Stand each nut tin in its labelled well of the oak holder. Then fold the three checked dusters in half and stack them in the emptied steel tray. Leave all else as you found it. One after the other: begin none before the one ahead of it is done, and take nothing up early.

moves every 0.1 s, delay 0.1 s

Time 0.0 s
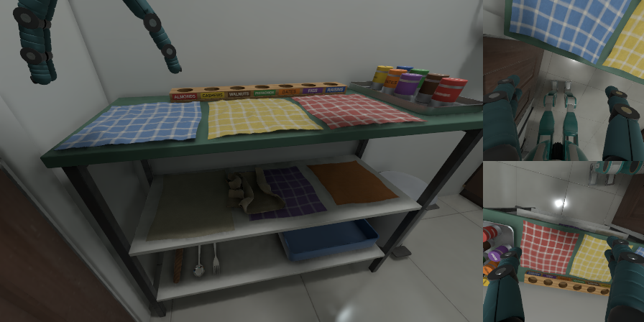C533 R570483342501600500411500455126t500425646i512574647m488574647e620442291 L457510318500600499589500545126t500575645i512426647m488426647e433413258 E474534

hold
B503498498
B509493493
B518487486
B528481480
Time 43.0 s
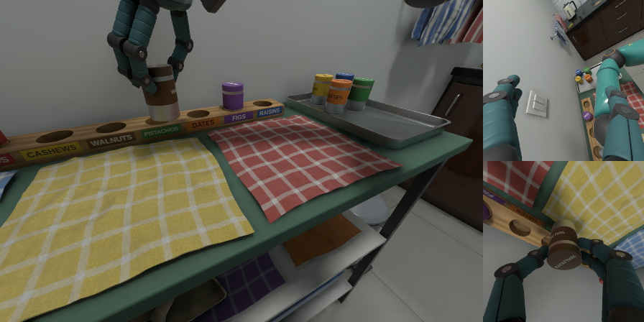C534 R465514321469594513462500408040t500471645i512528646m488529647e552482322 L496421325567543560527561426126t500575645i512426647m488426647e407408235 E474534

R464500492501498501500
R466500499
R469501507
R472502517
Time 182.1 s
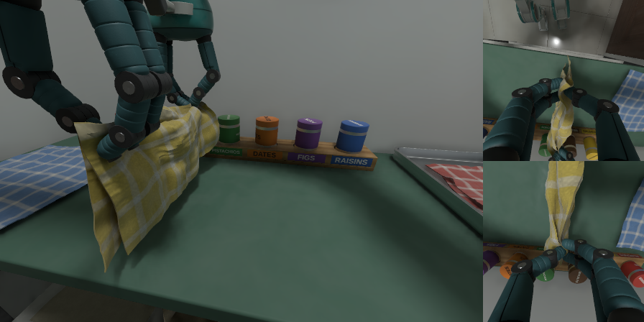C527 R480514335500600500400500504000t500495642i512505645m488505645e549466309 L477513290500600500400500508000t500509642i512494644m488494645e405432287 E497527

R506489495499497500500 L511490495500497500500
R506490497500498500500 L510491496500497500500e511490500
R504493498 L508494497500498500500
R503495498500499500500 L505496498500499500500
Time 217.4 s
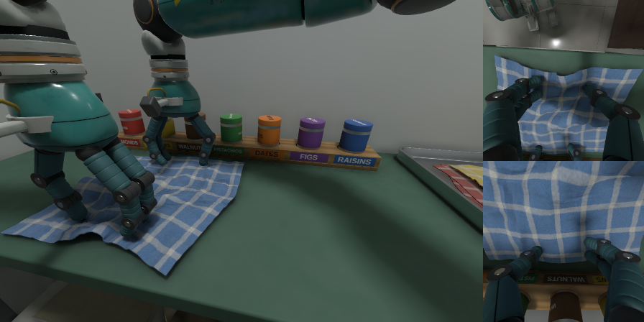C527 R474541334499600501401499511065t500459646i512540647m488541647e540477298 L462539292502600498402502520064t500541646i512460646m488460646e394452278 E497527

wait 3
Rt500502499 L499501501
hold
hold
Rt500499500m500499500
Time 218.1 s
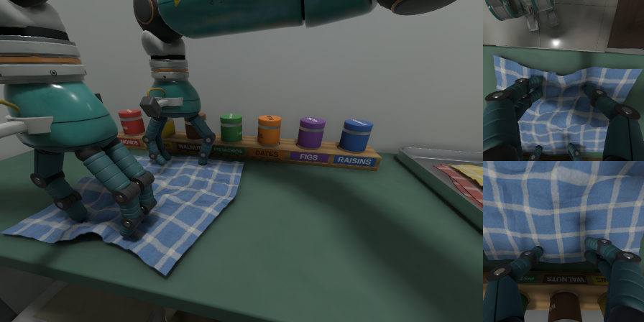C527 R474541334499600501401498511062t500460645i512539647m488540647e541477298 L462539292502600498402502520064t500541646i512460646m488460646e393452278 E497527

hold
L501502501500500501500
R501504500t500499501i500501500 L501505501
L501507501
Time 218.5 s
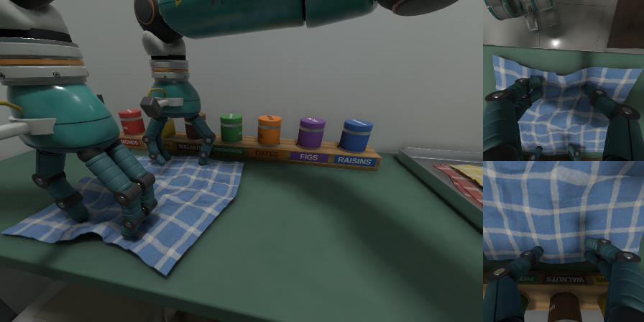C527 R474541334498600501401498511063t500460645i512539646m488540646e541477298 L462540292501600498402501520064t500541646i512460646m488460646e394453278 E497527

L501507501
R501505500 L500506501
Rt500498500i500502500 L500505500
hold
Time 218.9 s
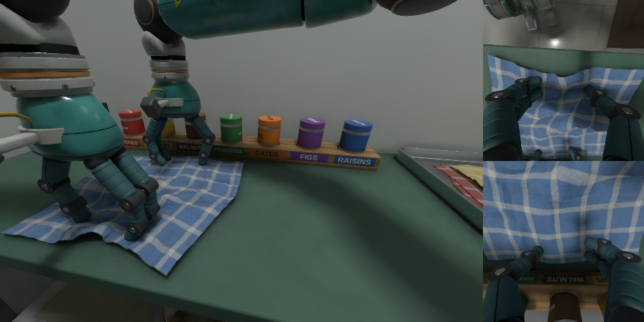C527 R474541334499600501401498511063t500460645i512539646m488540646e540477298 L463541292500600498402501520064t500542645i512460646m488460646e395454279 E497527

L500504501
L499503501
Rt500497501i500502501 Lt500499500
R501504500 Lm500500501
Li500500501
L500502500
Ri500503500
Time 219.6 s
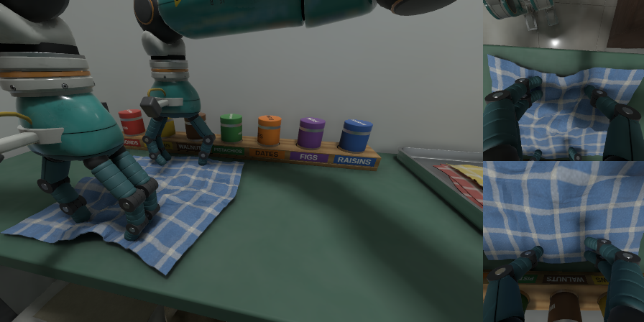C527 R474541334499600501401499511063t500460646i512539647m488540646e540477298 L463541292501600498402501520064t500541645i512460647m488460647e394454279 E497527

Rt500496500 L500503501
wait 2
Rt500508500i500492500m500491500 Lt500491500i500508500m500508500
Rt500512500i500488500m500488500 Lt500488500i500512500m500512500
Rm500488500 Lt500488500
R501505500t500512500i500488500m500488500 Lt500502500i500512500m500513500
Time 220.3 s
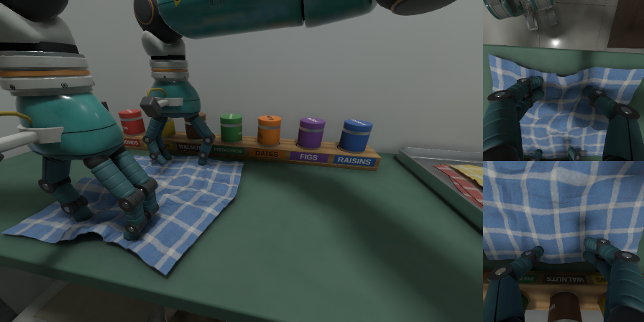C527 R474541334499600501401499511054t500464646i512534647m488535647e540477298 L463541292501600498402501520055t500537646i512465647m488465647e395454279 E497527

Rt500513500i500488500m500488500 L499503500t500499499i500505499m500505499
Rt500512497i500491498m500491498 Lt500486497i500509498m500510498
R500505500t500525492i500482495m500482495 Lt500474493i500516495m500517495
Rt500532486i500474491m500476492 Lt500468489i500522493m500524493
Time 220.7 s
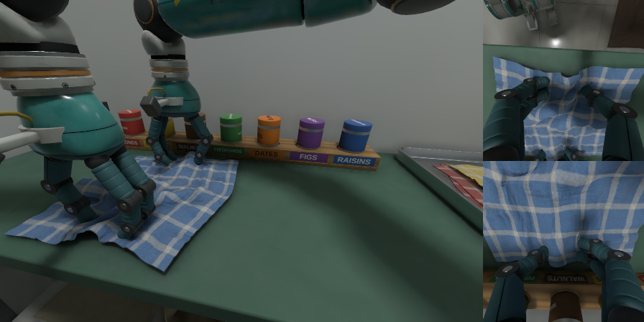C527 R474541334499600501401499511033t500475645i512526646m488524646e540477298 L463541292501600498402502520039t500529644i512474646m488471646e394454279 E497527

Rt500523490m500481494 L499502500500500501500t500475490i500521493m500523492
Rt500510496i500486496m500489497 L500502500t500485495i500515496m500515495
R501502500t500501502i500495500m500495500 Lt500496502i500506500m500507500
R500503500t500497503i500499501m500499501 L500502500t500502504i500502502m500501502
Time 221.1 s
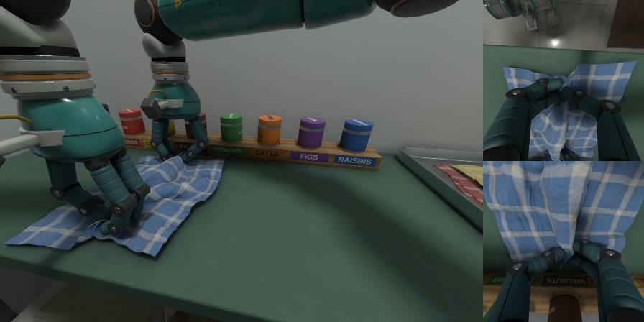C527 R474542333499600500401499511000t500495638i512510642m488510643e540477298 L463542292500600498402501520000t500504637i512491641m488492641e395454279 E497527

R500505500t500495504i500501502m500500502 L500503500t500505504i500500502m500500502
Rm500502502 L500504500t500505504i500499502
Rt500496503i500503502 Lt500505503i500498502m500499501
Rt500495503i500504503m500504503 Lt500505503i500496502m500498502
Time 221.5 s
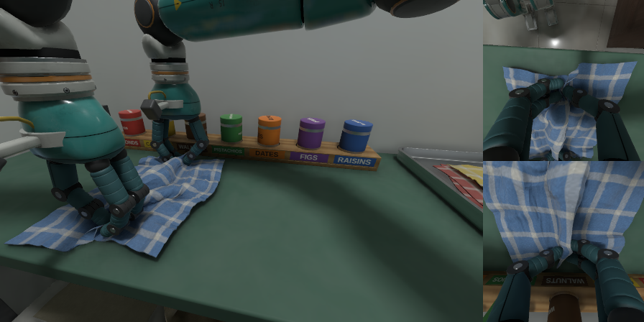C527 R474542334499600501401498511001t500491642i512509644m488509644e540477298 L463542292500600498402501520000t500508642i512492643m488491644e395454279 E497527

R501505500 Li500496502m500497502
Lt500506503i500495502
R501505500t500495503 Lm500496502
Lt500506503i500495502
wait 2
Lt500507503i500496502
Rt500501500i500499500m500499500 Lt500500501i500500501m500500501
R501504500t500510495i500492497m500492497 L499503501t500491497i500507498m500507498
Rt500519489i500485493m500484493 L499502501t500482491i500515494m500515494
R501503500t500521488i500483492m500482492 Lt500480488i500517492m500517492
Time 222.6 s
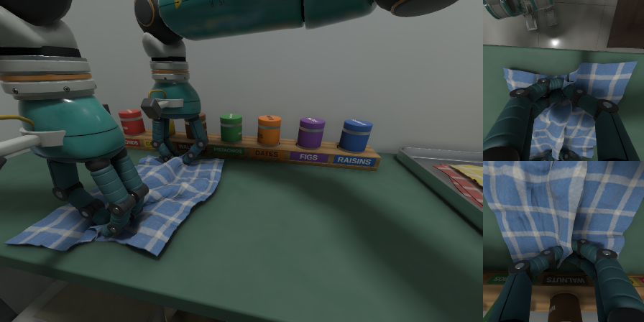C527 R474542334499600501401498511000t500494642i512508644m488508644e540477298 L463542292500600498402501520000t500506642i512493644m488493644e395454279 E497527

Rt500519489 Lt500481488i500517492m500517492
R501503500 Lm500517492
Rt500519489i500483492 Lt500481489
hold
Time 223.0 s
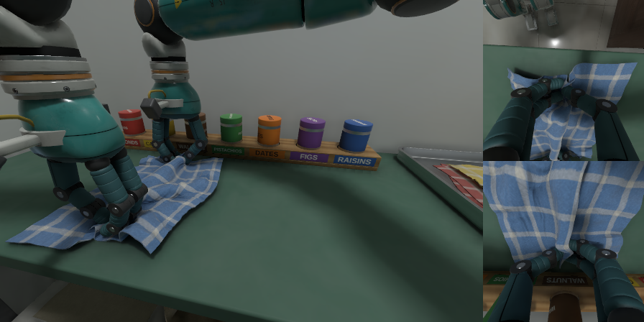C527 R474541334499600501401499511000t500495642i512507644m488508644e540477298 L463542292501600498402501520000t500506642i512493644m488494644e395454279 E497527

hold
R501502500 L499500499
R501500500m500483492 L499498498
R501496500 L500495497i500517492
R500492500 L501492496
R500490500m500483492 L501491495
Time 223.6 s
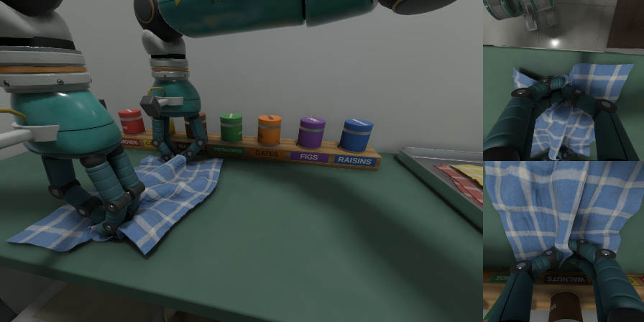C527 R474540333499600500401499511000t500495642i512507644m488508644e541476298 L463539291500600498402501520000t500506642i512493644m488494644e394453278 E497527

R501490500 L500490495t500480488
R501490500500500499500i500483492 L500490496501500501500
R500490499 L501490496i500517492m500516492
R500491499t500520488 L501491496
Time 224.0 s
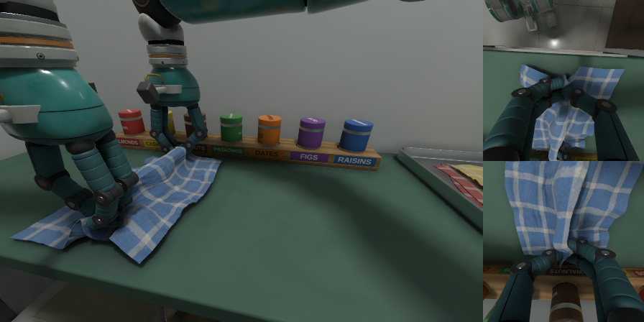C527 R475535333500600500401500511000t500494642i512507644m488508644e541474298 L463535289500600499402500520000t500506642i512493644m488495644e394451278 E497527

R500493500m500483492 L501492496
R500495500499499500500 L500494497
R500497500 L500497498
R500498500 L500499499
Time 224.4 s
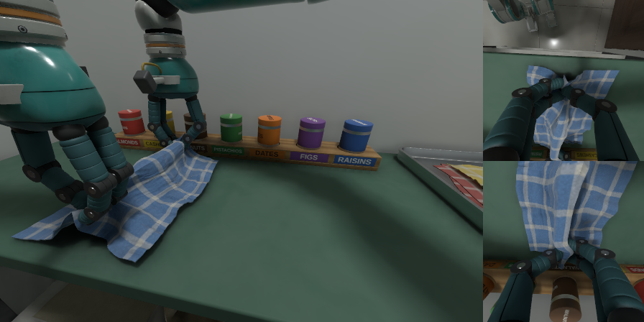C527 R475533333500600500400500510000t500495642i512507644m488507644e541472299 L463532288500600499402500520000t500506642i512494644m488495644e394449277 E497527

hold
hold
hold
R500498500 L500497499
R500495500 L501494499
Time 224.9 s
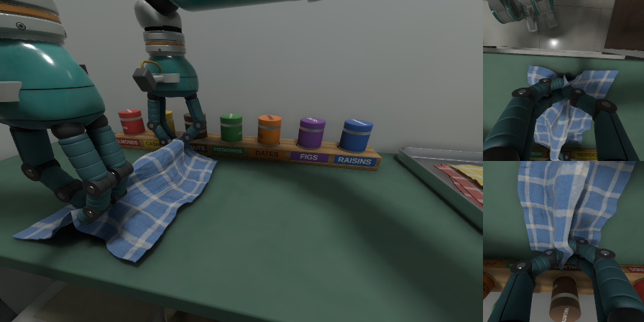C527 R474532333500600500401500510000t500495642i512507644m488507644e541472299 L463531288500600499402500520000t500506642i512494644m488495644e394449277 E497527

R501491499 L501489499
R501488499 L502485499
R501486499 L503483499
R501485499 L503483498
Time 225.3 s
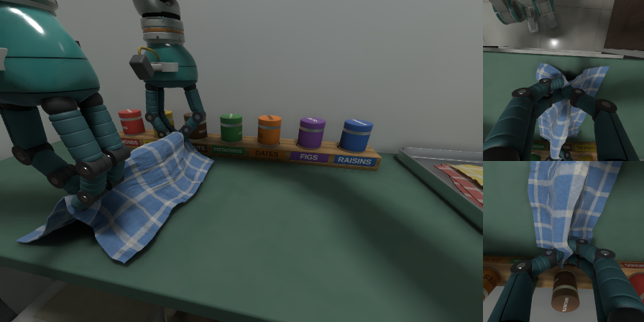C527 R475527332500600500400500510000t500495642i512507644m488507644e542469299 L464526288500600499402500520000t500506642i512494644m488495644e394446276 E497527

R501485499 L503483498
R501485498 L505484498e502488499
R502486497 L507486498
R504486497 L509486497500499500500
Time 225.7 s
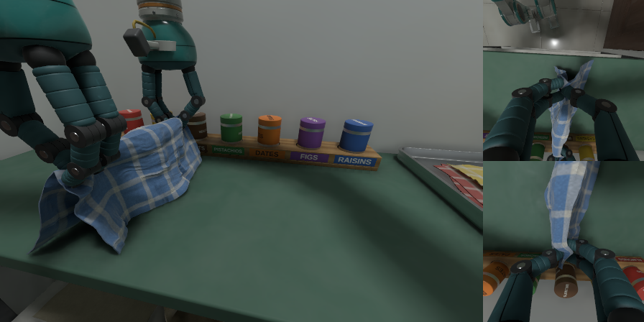C527 R475520331500600500401500510000t500494642i512507644m488507644e543466300 L466519287500600499402500520000t500506642i512494644m488495644e395441276 E497527

R505487497 L510487496500497500500
R505487497500499500500 L511489496500496500500
R506488496500497499500 L513490495500496500500
R507488496500497500500 L515490495500496500500
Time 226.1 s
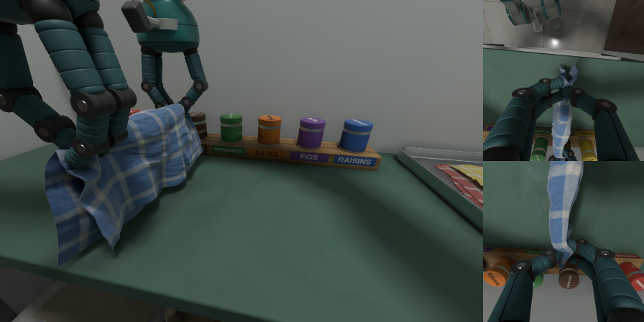C527 R478514330500600500400500507000t500494642i512507644m488507644e546463300 L472513285500600499401500515000t500506642i512494644m488495644e399438278 E497527

R508489496500497500500 L515491495500496500500
R509489495 L515491495500496500500
R509489495500498500500 L515491494501496500500
R508489495500497500500 L515491494501496499500
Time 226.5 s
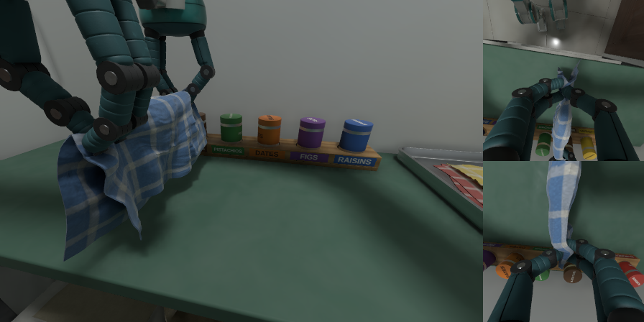C527 R481510328500600500400500504000t500494642i512507644m488507644e550461301 L478509283499600500400499509000t500506642i512494644m488495644e405435281 E497527

R508490495500497500500 L514492495500496499500
R508491496500498500500 L512492496500497500500
R506494497 L508494497500498500500e510492501
R503496498499499500500 L505497498
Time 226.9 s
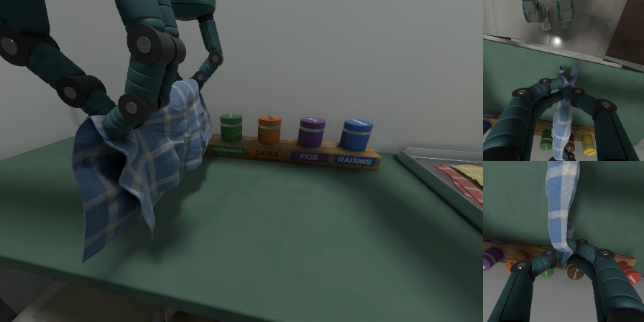C527 R485506326500600501400500501000t500494642i512507644m488507644e554459302 L483506281500600500400500505000t500506642i512494644m488495644e410433283 E497527

R501498499 L502499499
hold
hold
hold
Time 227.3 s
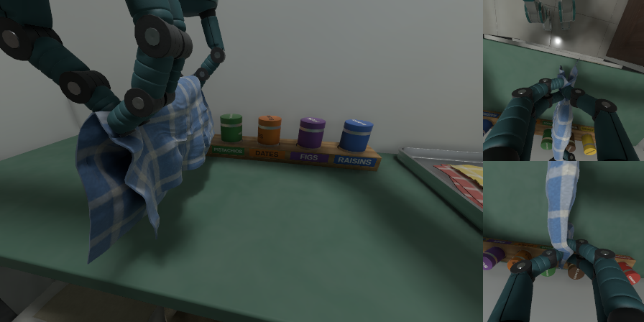C527 R485506326500600500400500501000t500494642i512507644m488507644e554459302 L484506280500600500400500505000t500506642i512494644m488495644e410432283 E497527

L500500500
hold
B500498499
B499495497
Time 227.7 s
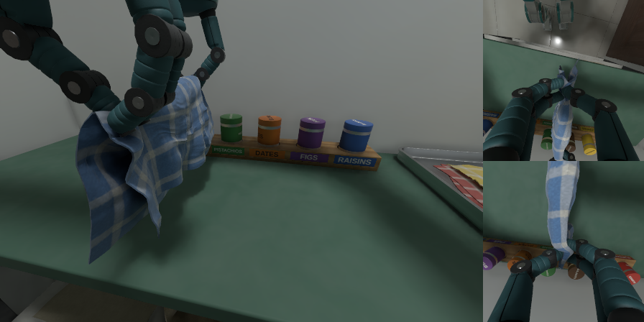C527 R485506326500600500400500501000t500494642i512507644m488507644e555459302 L484506281500600500400500505000t500506642i512494644m488495644e410432283 E497527

B498489494
B497483491
B496478488
B495474485
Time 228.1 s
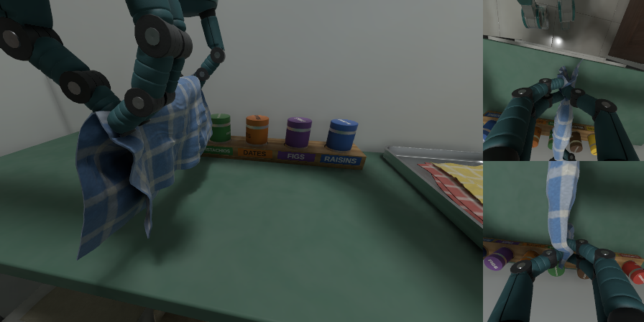C527 R485502325500600500400500502000t500494642i512507644m488507644e552456301 L483502280500600500400500506000t500506642i512494644m488495644e408428282 E497527

B494470483
B494467482
B494465481
B493465480
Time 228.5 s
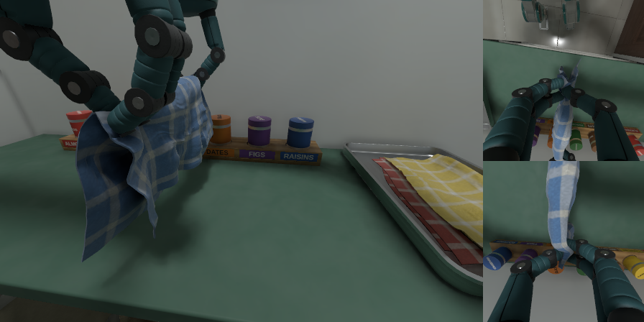C527 R489504326500600500400500501000t500494642i512507644m488507644e558458301 L487504281500600500400500505000t500506642i512494644m488495644e414430283 E497527

B493465480
L500500500500499500500 B494466481
L500500500 B494469483
B495473484
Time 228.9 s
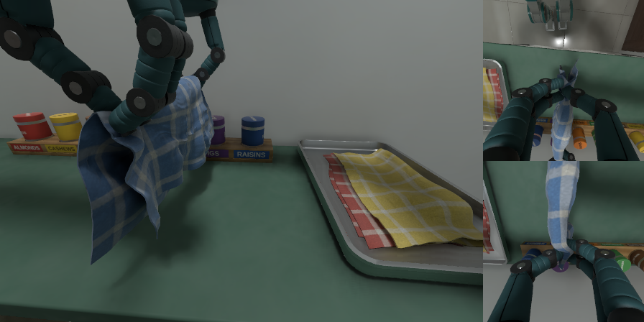C527 R486506328500600500400500501000t500494642i512507644m488507644e555460303 L485507283500600500400500504000t500506642i512494644m488495644e411433285 E497527

B496477486
B497482490
B497487493
B498493496
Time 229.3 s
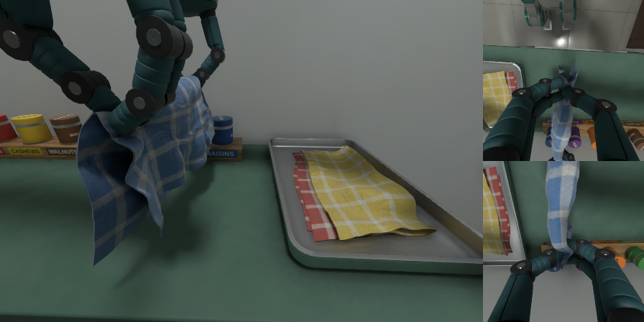C527 R483505327500600500400500499000t500494642i512507644m488507644e553458304 L483505282500600500400500502000t500506642i512494644m488495644e409431282 E497527

hold
hold
hold
hold
